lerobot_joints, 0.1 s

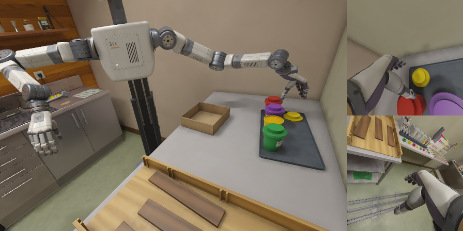R joints 99 86 -125 129 44 -41 49, 431 -318 164, 0 0 -100, 97 26 0, 91, tips 15 -6 125, 21 100 126, 4 99 126, -13 100 122, -28 99 105. L joints -13 58 35 69 28 -69 48, 330 820 132, -1 0 -100, -17 -98 1, 91, tips 15 7 125, 21 -100 126, 4 -100 125, -13 -100 122, -27 -98 106. Torso joints 779. Base. Camera 1010 143 512, -88 5 -48, 13 98 -13
{"right_j1.pos": 99.1, "right_j2.pos": 85.6, "right_j3.pos": -125.1, "right_j4.pos": 129.3, "right_j5.pos": 43.9, "right_j6.pos": -40.6, "right_j7.pos": 49.1, "right_grip.pos": 94, "right_thumb_x.pos": 15.0, "right_thumb_y.pos": -6.3, "right_thumb_z.pos": 124.7, "right_index_x.pos": 21.1, "right_index_y.pos": 99.6, "right_index_z.pos": 125.6, "right_middle_x.pos": 4.4, "right_middle_y.pos": 99.0, "right_middle_z.pos": 125.6, "right_ring_x.pos": -12.8, "right_ring_y.pos": 99.7, "right_ring_z.pos": 121.6, "right_little_x.pos": -27.9, "right_little_y.pos": 99.1, "right_little_z.pos": 105.1, "left_j1.pos": -13.2, "left_j2.pos": 58.4, "left_j3.pos": 34.8, "left_j4.pos": 69.3, "left_j5.pos": 27.8, "left_j6.pos": -69.3, "left_j7.pos": 48.0, "left_grip.pos": 95, "left_thumb_x.pos": 14.9, "left_thumb_y.pos": 6.6, "left_thumb_z.pos": 124.6, "left_index_x.pos": 21.3, "left_index_y.pos": -99.6, "left_index_z.pos": 125.7, "left_middle_x.pos": 3.9, "left_middle_y.pos": -99.7, "left_middle_z.pos": 125.3, "left_ring_x.pos": -12.6, "left_ring_y.pos": -99.7, "left_ring_z.pos": 121.9, "left_little_x.pos": -26.8, "left_little_y.pos": -98.1, "left_little_z.pos": 105.5, "t1.pos": 779.4, "forward.pos": 0.0, "left.pos": 0.0, "turn_left.pos": 0.0}

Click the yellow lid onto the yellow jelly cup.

{"right_j1.pos": 99.0, "right_j2.pos": 85.6, "right_j3.pos": -125.2, "right_j4.pos": 129.3, "right_j5.pos": 43.8, "right_j6.pos": -40.6, "right_j7.pos": 49.2, "right_grip.pos": 94, "right_thumb_x.pos": 15.0, "right_thumb_y.pos": -6.2, "right_thumb_z.pos": 124.7, "right_index_x.pos": 21.0, "right_index_y.pos": 99.6, "right_index_z.pos": 125.6, "right_middle_x.pos": 4.4, "right_middle_y.pos": 99.2, "right_middle_z.pos": 125.6, "right_ring_x.pos": -12.7, "right_ring_y.pos": 99.8, "right_ring_z.pos": 121.6, "right_little_x.pos": -27.9, "right_little_y.pos": 99.6, "right_little_z.pos": 105.2, "left_j1.pos": -4.9, "left_j2.pos": 57.8, "left_j3.pos": 26.1, "left_j4.pos": 59.0, "left_j5.pos": 26.2, "left_j6.pos": -61.7, "left_j7.pos": 47.4, "left_grip.pos": 95, "left_thumb_x.pos": 15.0, "left_thumb_y.pos": 6.3, "left_thumb_z.pos": 124.7, "left_index_x.pos": 21.2, "left_index_y.pos": -100.0, "left_index_z.pos": 125.6, "left_middle_x.pos": 3.9, "left_middle_y.pos": -100.0, "left_middle_z.pos": 125.3, "left_ring_x.pos": -12.5, "left_ring_y.pos": -100.5, "left_ring_z.pos": 121.8, "left_little_x.pos": -27.2, "left_little_y.pos": -100.3, "left_little_z.pos": 105.1, "t1.pos": 779.4, "forward.pos": 0.0, "left.pos": 0.0, "turn_left.pos": 0.0}
